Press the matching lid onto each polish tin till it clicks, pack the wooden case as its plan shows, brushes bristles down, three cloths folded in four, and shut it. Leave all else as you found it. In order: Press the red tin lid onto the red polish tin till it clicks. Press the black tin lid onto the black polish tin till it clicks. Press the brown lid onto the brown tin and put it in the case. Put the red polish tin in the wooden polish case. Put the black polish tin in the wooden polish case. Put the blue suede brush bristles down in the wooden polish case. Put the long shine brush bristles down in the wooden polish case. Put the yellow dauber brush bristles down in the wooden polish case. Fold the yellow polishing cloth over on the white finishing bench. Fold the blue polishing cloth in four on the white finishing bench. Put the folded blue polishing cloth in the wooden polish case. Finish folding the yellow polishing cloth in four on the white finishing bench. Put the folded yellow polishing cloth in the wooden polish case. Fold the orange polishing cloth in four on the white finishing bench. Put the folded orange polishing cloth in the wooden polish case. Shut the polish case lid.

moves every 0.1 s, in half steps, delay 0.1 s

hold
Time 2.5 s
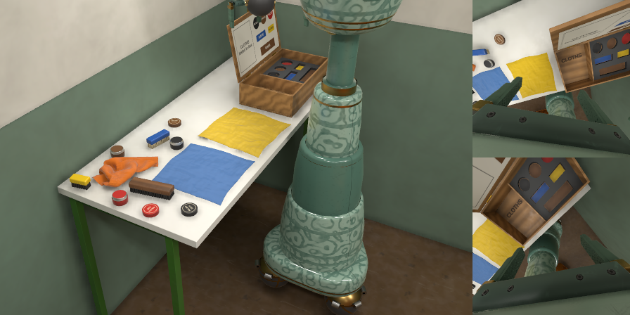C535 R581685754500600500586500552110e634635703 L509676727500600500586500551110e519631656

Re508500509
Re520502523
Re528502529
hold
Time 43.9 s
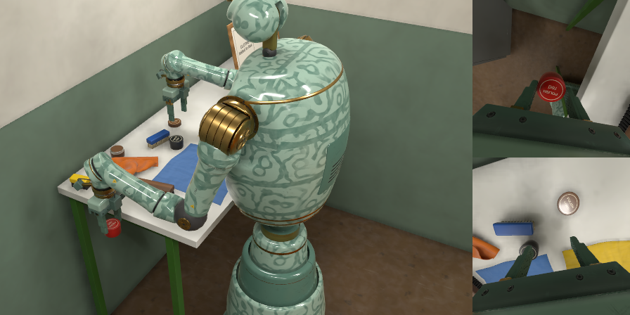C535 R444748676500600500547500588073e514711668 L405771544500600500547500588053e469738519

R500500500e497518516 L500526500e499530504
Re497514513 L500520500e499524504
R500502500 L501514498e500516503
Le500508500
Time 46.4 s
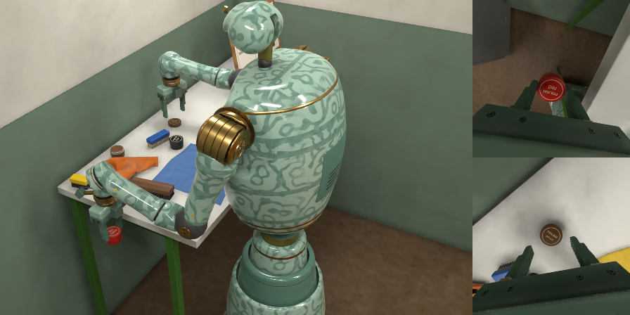C535 R437757695500600500574500567070e505709669 L405776543500600500547500588053e469744520

R500532500
R499534502500500500497
R499534502
R499528502
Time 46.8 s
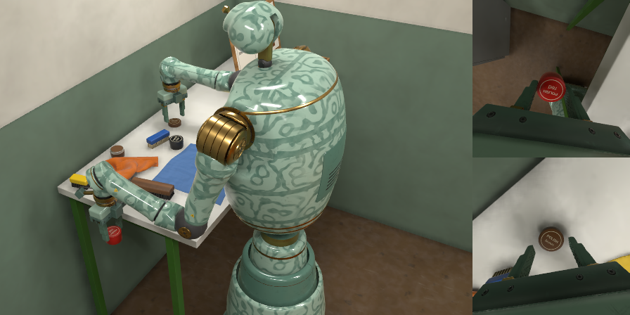C535 R437764695500600500574500567067e504709668 L405776543500600500547500588053e469744520

R502520501
R500510500
R500504500
hold
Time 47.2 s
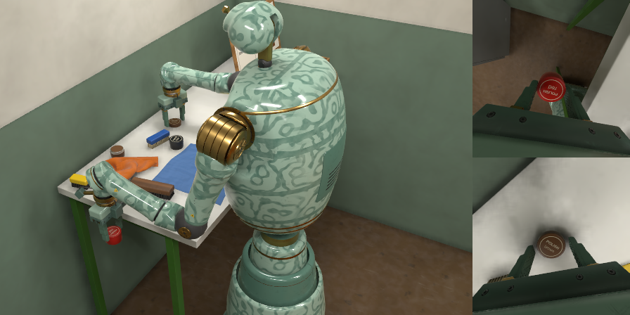C535 R437768695500600500574500567067e504710667 L405776543500600500547500588053e469744520

hold
hold
hold
R503498500
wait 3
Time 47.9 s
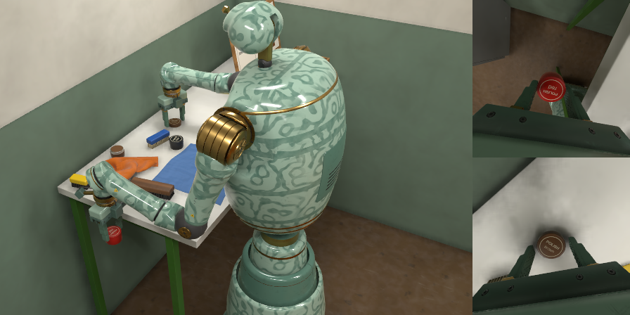C535 R437767696500600500574500567067e504710667 L405776543500600500547500588053e469744520

R501500498500502500460
R501498498500502500460
R501498498500500500460
R502500501500500500490
R502500501500500500490
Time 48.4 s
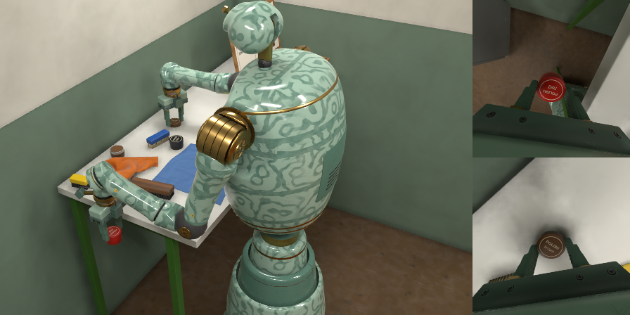C535 R437767695500600500574500567053e504710667 L405776543500600500547500588053e469744520

R500498500500500500490
hold
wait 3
R501494498
R501486498
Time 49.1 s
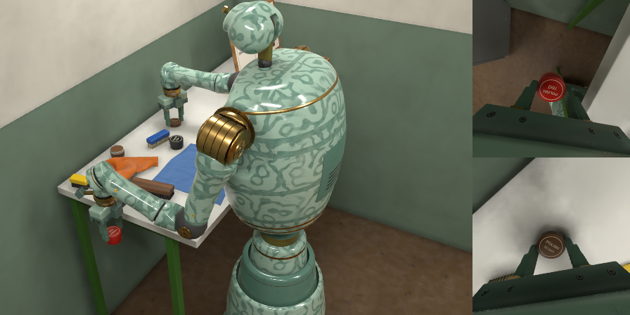C535 R437767695500600500574500567053e504710667 L405776543500600500547500588053e469744520

R503474497
R504462495
R505454491500500503500
R506450487
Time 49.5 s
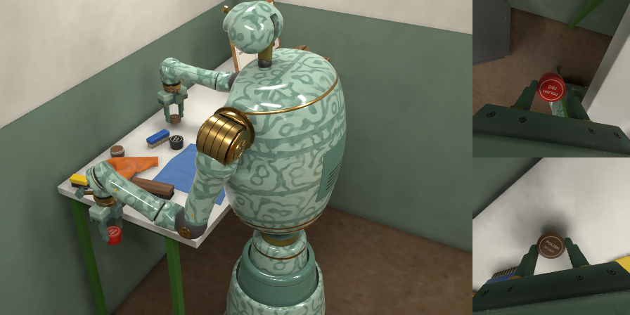C535 R438759694499600500575501567053e506710669 L405776543500600500547500588053e469744520

R513452482
R516456475498502499500
R519466469498504499500
R519476469498504499500
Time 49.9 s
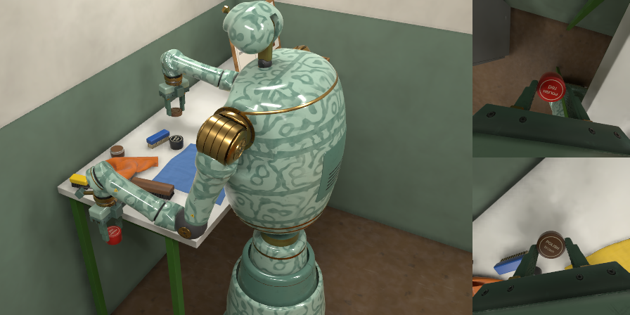C535 R440751690499600500575501566053e509712670 L405776543500600500547500588053e469744520

R517484477
R510490485498502499500
hold
R503498497
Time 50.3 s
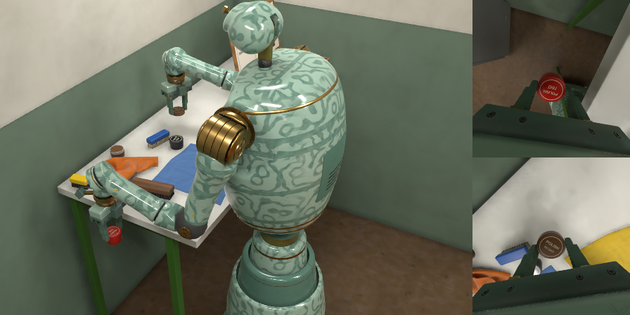C535 R443749686499600500576501564053e512713671 L405776543500600500547500588053e469744520

hold
hold
R500500500
B500500501
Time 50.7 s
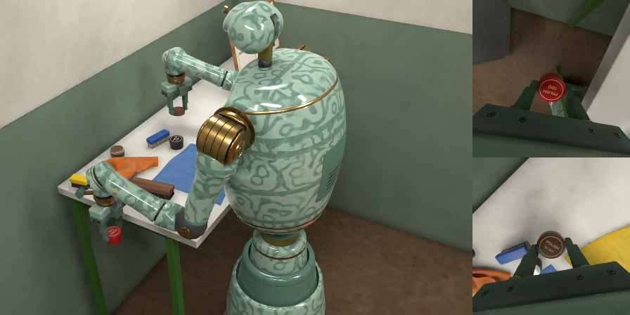C535 R443749686499600500576501564053e512713671 L405776543500600500547500588053e469744520

B500500504
B500499507
B500499509
B500499511
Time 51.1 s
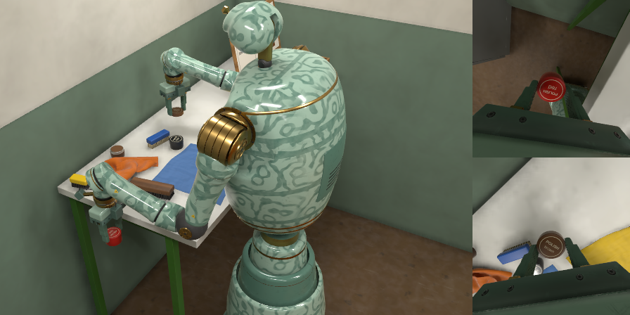C535 R441749685499600500575501566053e510713671 L405776541500600500546500589053e470744519

B499499514
B499499516
B500499516
B500499517
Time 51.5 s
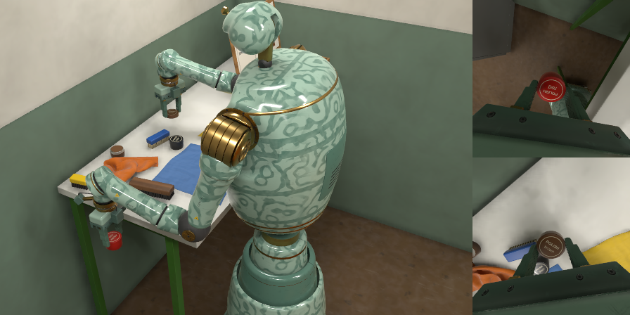C535 R436749681499600500572501569053e505713670 L406776536500600500542500591053e472744516

B500499517
B499498517
B499498516
B499499516
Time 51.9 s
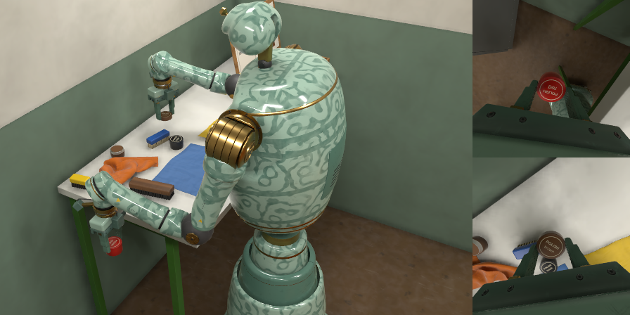C535 R430749676499600500569501573053e500713668 L408776530500600500537500593053e475744514

B500499514
B500499512
B500499510
B500500507
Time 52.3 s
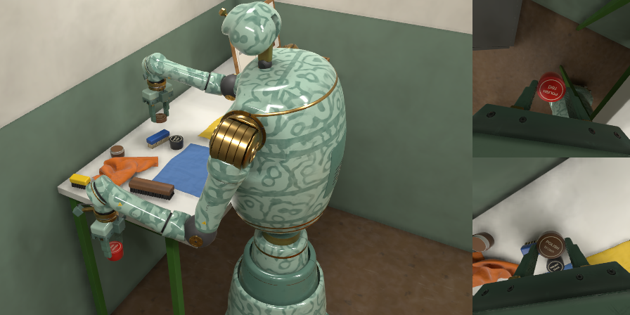C535 R426749673499600500566501575053e497713667 L409776526500600500534500594053e477744512

B500500504
hold
B500500502
B500500504
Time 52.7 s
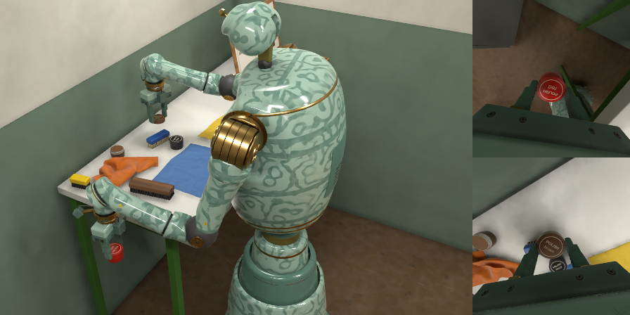C535 R425749672499600500566501575053e496713667 L410776525500600500533500594053e477744511

B500499507
B500499510
B499499512
B499499514
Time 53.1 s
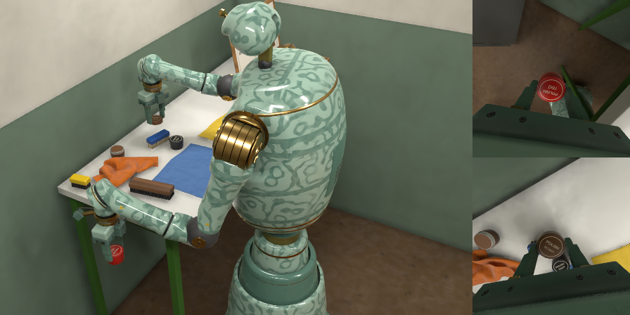C535 R422749668500600500563501577053e493713666 L411776521500600500530500595053e478744510

B500499516
B500499517
B500499517
B499498517
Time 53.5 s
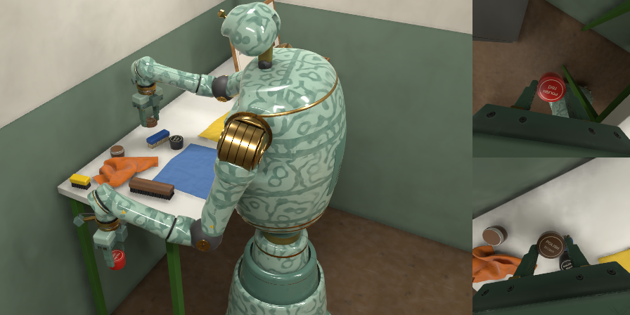C535 R417749664500600500560501580053e488713664 L413776516500600500526500597053e481744507

B499498517
B499499516
B500499515
B500499513
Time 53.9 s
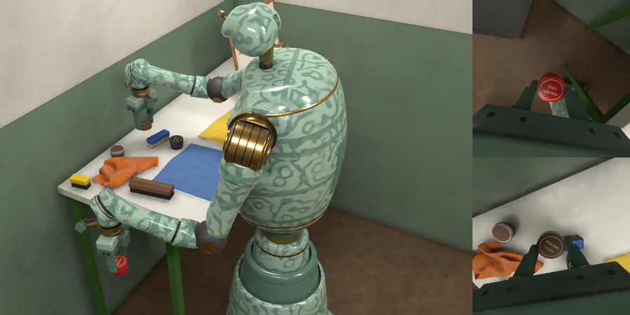C535 R413749658499600500556501583053e484713662 L415776511500600500521500598053e484744505

B500499511
B500499509
B500500507
hold
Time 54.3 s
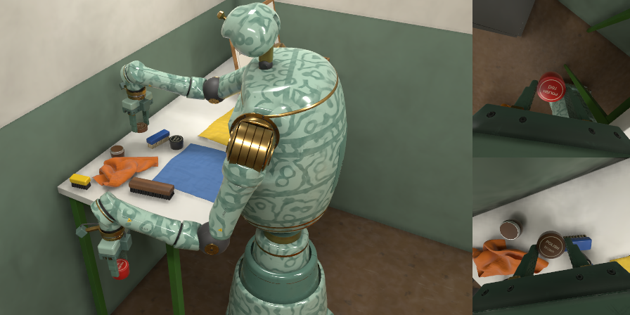C535 R410749655500600499554501584053e481713661 L417776508500600500519500598053e486744504

B500500502
B500499503
B500499507
B499499511
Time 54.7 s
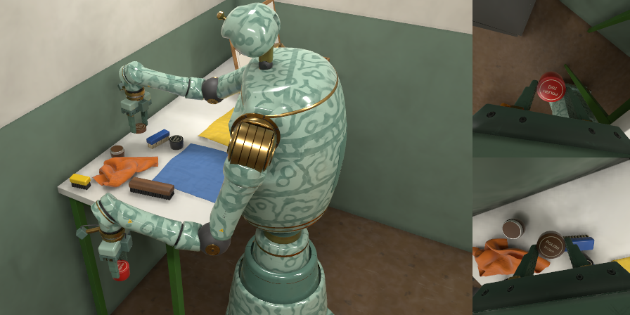C535 R409749654499600499553501585053e480713661 L417776507500600500518500598053e486744504

B499499514
B500499516
B500499516
B500499515
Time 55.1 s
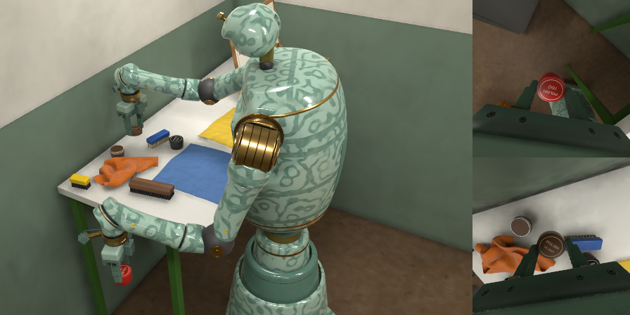C535 R405749648500600499549501587053e476713658 L420776501500600500513500599053e489744502

B499499513
B500499510
B500499506
hold
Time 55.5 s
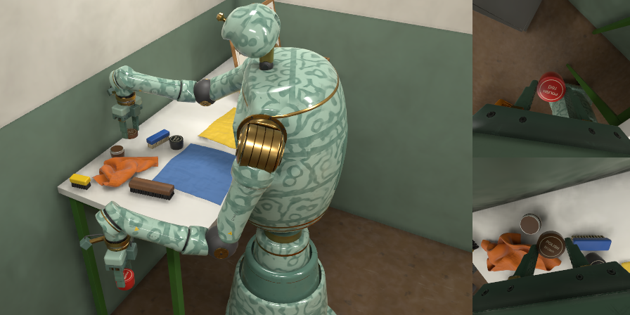C535 R403749645500600500546501589053e473713657 L422776499500600500510500599053e491744501

hold
hold
hold
hold
R497498497
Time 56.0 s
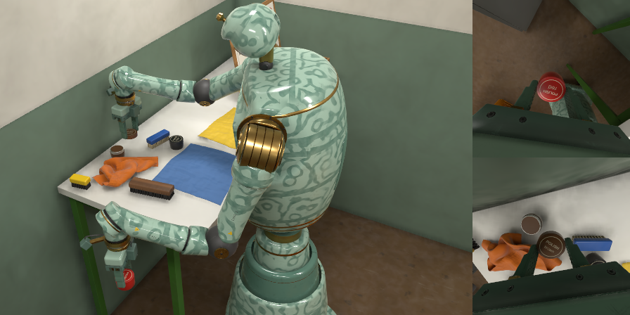C535 R403749645500600499546501589053e473713657 L422776499500600500510500599053e491744501

R493498496
R482500493
R475500489
R468498486
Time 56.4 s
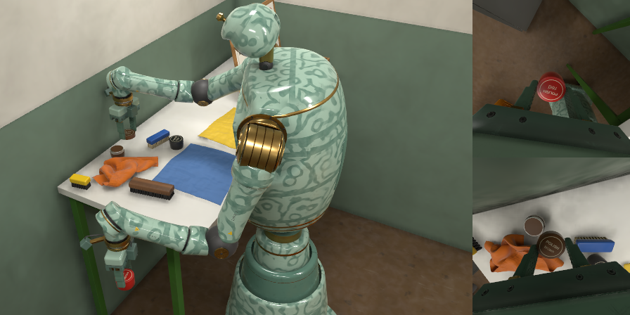C535 R399749643500600499546501589053e470711654 L422776499500600500510500599053e491744501

R465498486
R465500486502502501500
R471500488
R478498492
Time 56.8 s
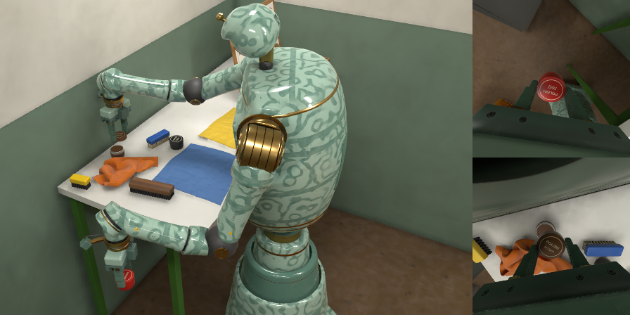C535 R392749641500600500547500588053e464707648 L422776499500600500510500599053e491744501

R487498497500500500500
R494498498
hold
hold
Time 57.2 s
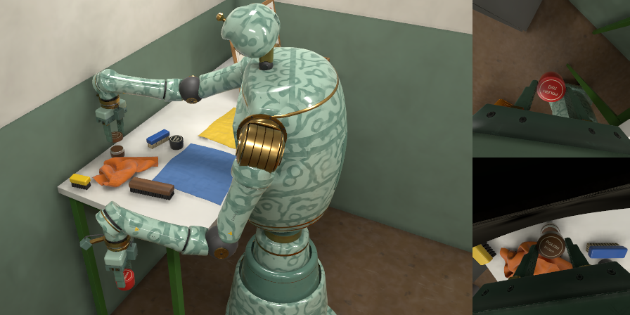C535 R391749640500600500547500588053e462705647 L422776499500600500510500599053e491744501

hold
R503502500
R501504498
R500510500
R500514500
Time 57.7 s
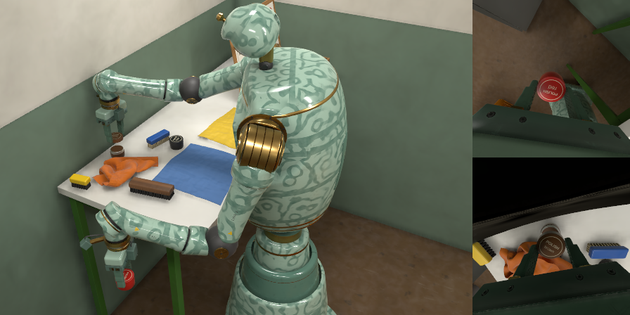C535 R391751640500600500547500588053e463705646 L422776499500600500510500599053e491744501

R501520498
R501522498
R501522498
R500520500
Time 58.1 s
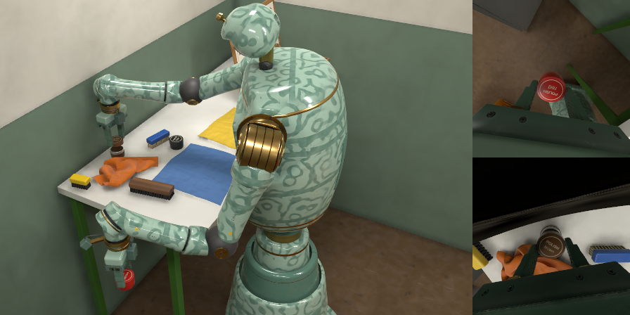C535 R391756640500600500547500588053e463706646 L422776499500600500510500599053e491744501

R500520500
R501516498
R501512498
hold
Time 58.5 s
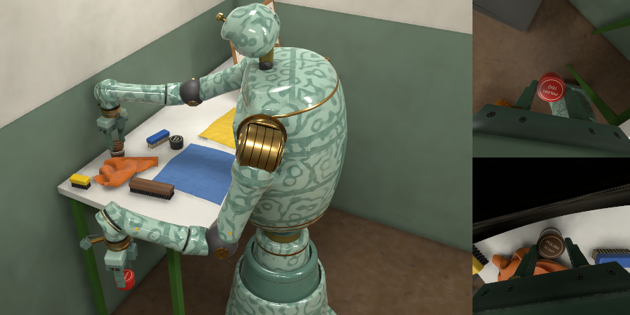C535 R391759640500600500547500588053e463707645 L422776499500600500510500599053e491744501

R500502500
hold
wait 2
R503500500
R503502500
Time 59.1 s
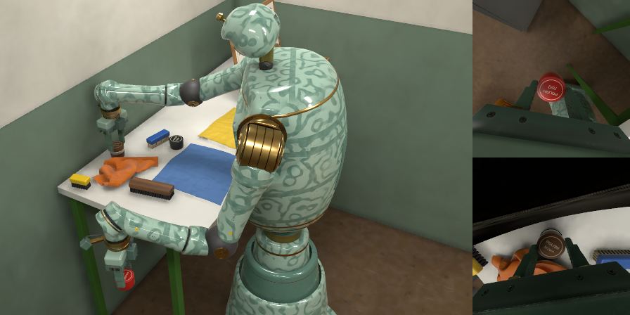C535 R391759640500600500547500588053e463707645 L422776499500600500510500599053e491744501

R502504501
R500506500
R500506500
R500506500
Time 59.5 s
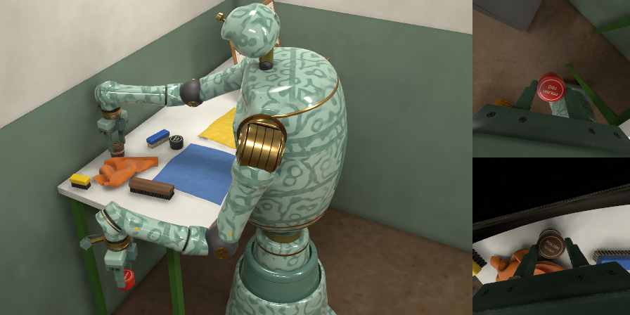C535 R391760640500600500547500588053e463707645 L422776499500600500510500599053e491744501

R503506500
R501504498
R500504500
R500504500
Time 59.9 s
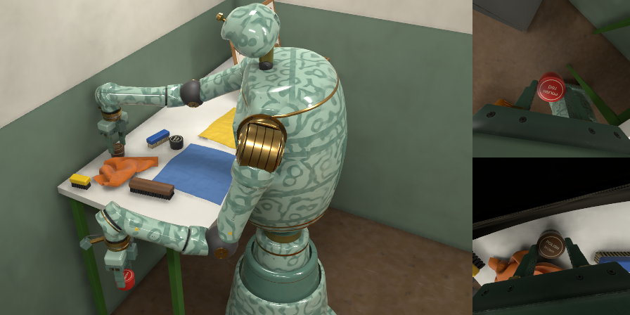C535 R391762640500600500547500588053e463707645 L422776499500600500510500599053e491744501

R501506498
R501506498
R500498500
hold
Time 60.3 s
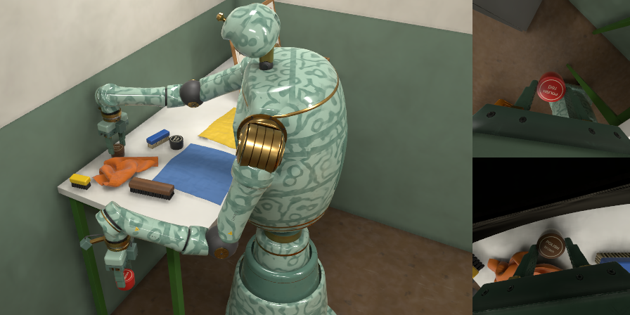C535 R391762640500600500547500588053e463707644 L422776499500600500510500599053e491744501

hold
hold
hold
R503500500
hold
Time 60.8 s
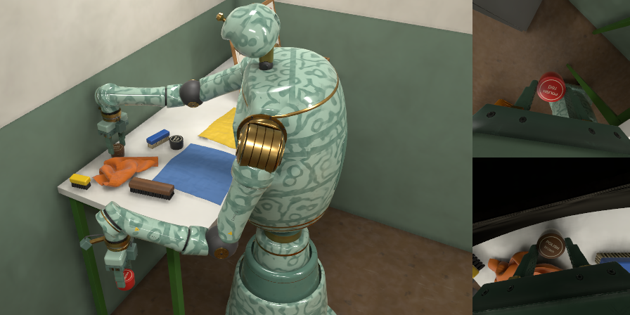C535 R391762640500600500547500588053e463708645 L422776499500600500510500599053e491744501

R503504500
R500510500
R500516500
R500518500
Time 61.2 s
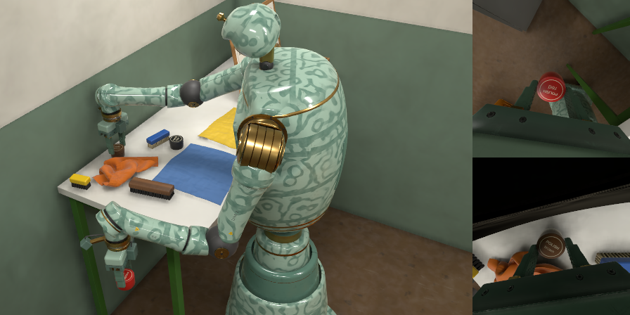C535 R391762640500600500547500588053e463707644 L422775498500600500510500599053e491744501

R502520501
R503520500
hold
R503522500
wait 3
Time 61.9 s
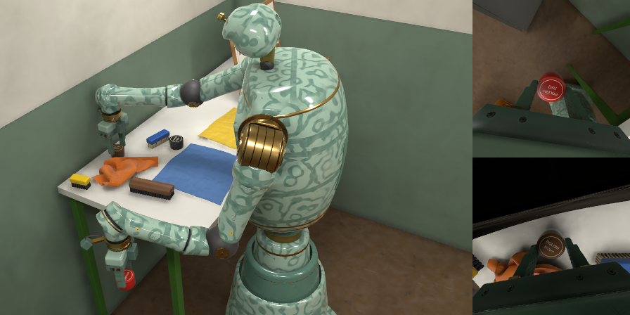C535 R391762640499600500547500588053e463707644 L423776498500600500510500599053e491744501

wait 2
Le500500482
L496498502e500496448
Le498490419
Le494484405
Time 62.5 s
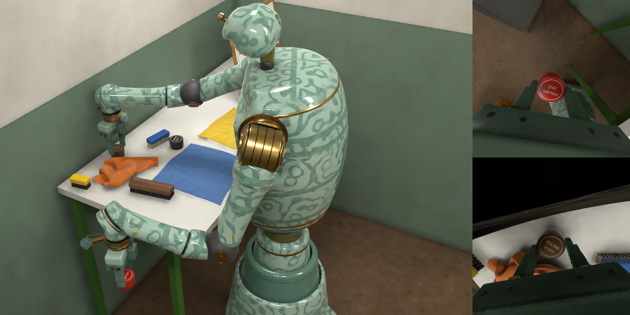C535 R391762640499600500547500588053e463707644 L422775499500600499510501599053e491743492

L497500500e489476402
Le485466403
Le481456408
Le478450415
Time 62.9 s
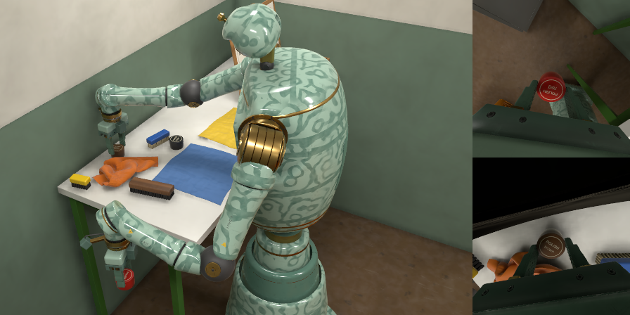C535 R391762640499600500547500588053e463707644 L422775499500600499510501599053e488736472

L497498500502500501500e474446423
Le470442430
L496498502e468440439
R503518500 Le472448455
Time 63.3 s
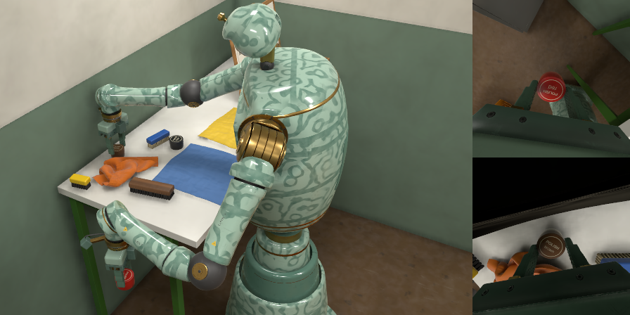C535 R391762640499600500547500588053e463707644 L423775499499600500510500599053e482725458

R503510500 L499496502
R503492500 L503490503e492480485
R506468500 L506482505
R514442499498500499500 L508476506
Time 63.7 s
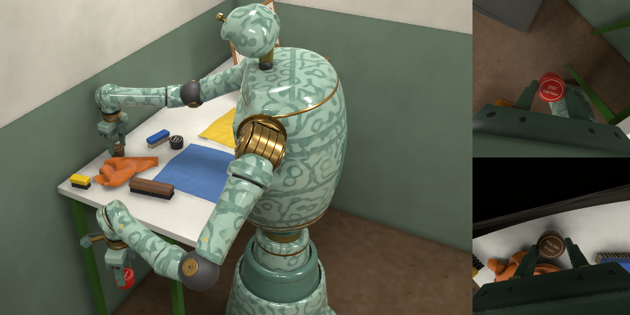C535 R391758640500600500547500588053e464708645 L423773499500600500510500599053e480720454

R529432496500496500500 L513472509
R549446495501492498500 L513470509
R569470493500486497500 L512470510
R580488492498484499500e552526563 L511472509
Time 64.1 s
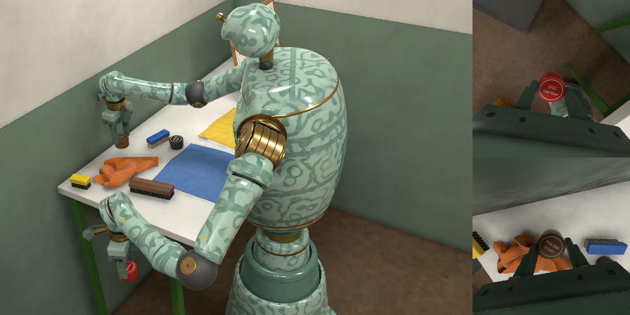C535 R402749638500600500541500591053e470713651 L426767501500600500510500599053e479717452

R583496492500484500500e555506581 L512472510
R587500490500484497500e554496578 L512470510
R588502489498482496500 L513470509
R587500487498482496500 L512472508
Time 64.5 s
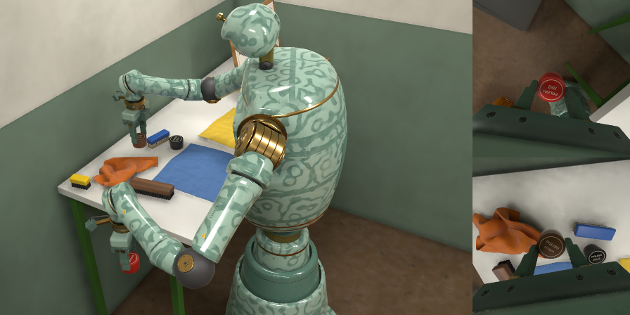C535 R417749637500600500531500595053e481714666 L428762503500600500510500599053e478715451

R587500487500484497500 L513472509
R586500489498484499500e551502541 L512472510
R586500489498482499500e551502536 L512470510
R582500491500484497500e548498533 L512472508
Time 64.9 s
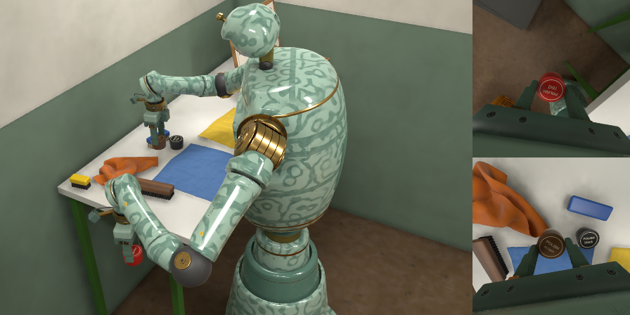C535 R437749634500600500518500598053e492714675 L431755505500600500510500599053e476711449

R574500490501486498500e541496529 L510476506
R559500493500490497500e531496522 L508482506
R539500494498492499500 L506486505
R521500497
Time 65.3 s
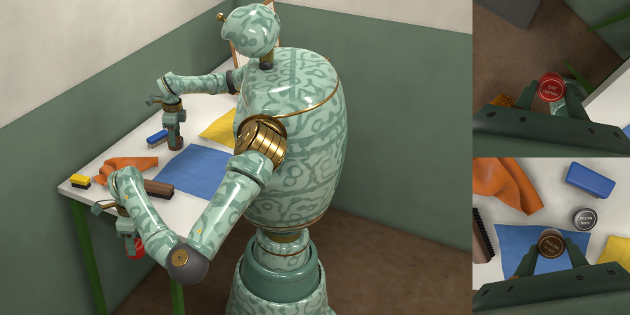C535 R447749633501600500511500599053e499714680 L432752506500600500510500599053e474709449

hold
hold
hold
R502498501
L502496501
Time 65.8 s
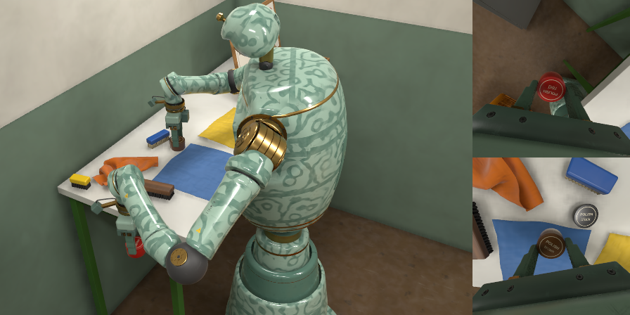C535 R448749633501600500511500599053e499714680 L432752506500600500510500599053e474709449

R501488498e493460518 L502488501e492470494
R501474498e488418529 L500474500e489436485
R500456500e488396529 L498456499e489414485
R503446500e492398522 L503446500e492414488
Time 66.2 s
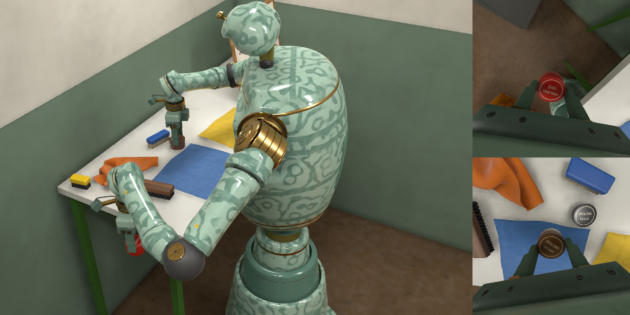C535 R448744633501600500511500599053e497700685 L432747506500600500510500599053e472698446

R502444501e494408513 L503444500e495422493
R500450500e496422507 L500450500e498430496
R500456500500500500500e500434503 L500456500e500438500
R501458498e502438501 L500458500e503442500
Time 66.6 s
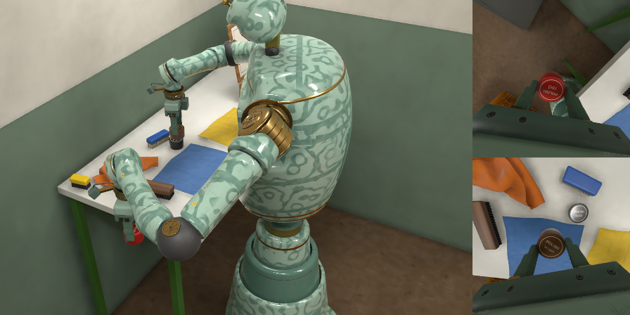C535 R448735633501600500511500599053e497683687 L432737506500600500510500599053e472683446

R501454498e500436500 L500454500e500440500
R500456500e499436502 L502456501e500440500
R500464500e500440500 L502464501e500444500
R500478500e501452498 L500478500e502454501
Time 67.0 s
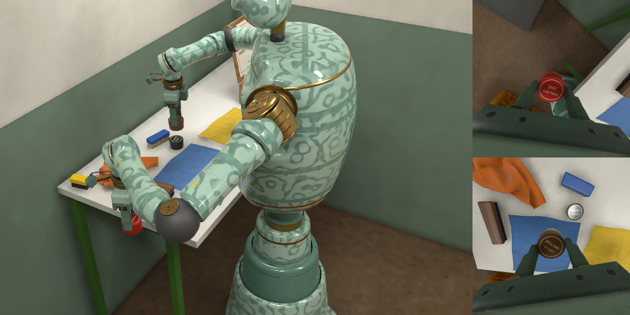C535 R448725633500600500511500599053e497670687 L432728506500600500510500599053e472671446

Re500472500 Le500474500
hold
hold
hold
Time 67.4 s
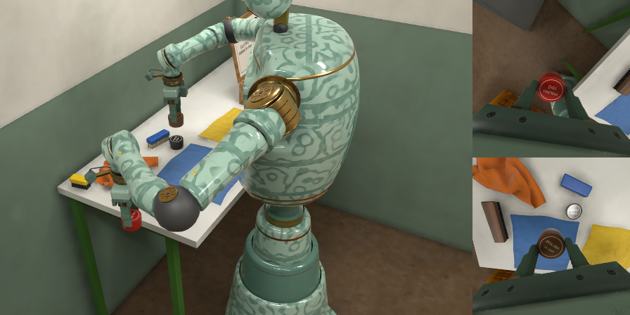C535 R448725633500600500511500599053e497667687 L432727506500600500510500599053e472668446

hold
hold
hold
hold
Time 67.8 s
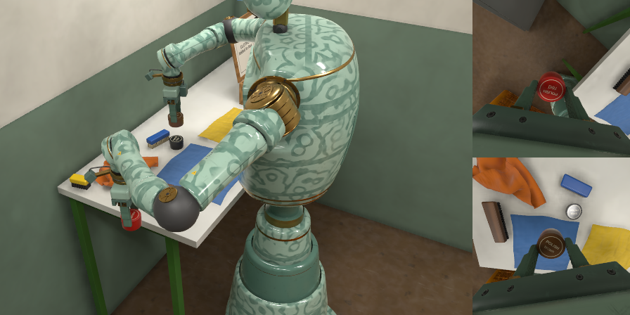C535 R448724633500600500511500599053e496667687 L432727506500600500510500599053e472668446

B500499498
B499498495
B499496493
B499495490
B499493488
